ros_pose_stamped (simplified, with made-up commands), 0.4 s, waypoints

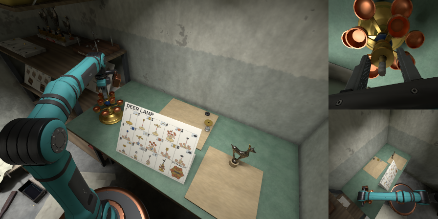R 618 162 196, 0 0 -100, 90 44 0, 46. Camera -76 -372 805, 72 16 -67, 24 -97 2
pose: {position: {x: 0.6182, y: 0.1618, z: 0.1963}, orientation: {x: -0.528, y: -0.849, z: -0.001, w: 0.001}}
gripper: {position: 0.0457}

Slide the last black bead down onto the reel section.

pose: {position: {x: 0.6633, y: 0.0731, z: 0.2017}, orientation: {x: -0.577, y: -0.816, z: -0.012, w: 0.020}}
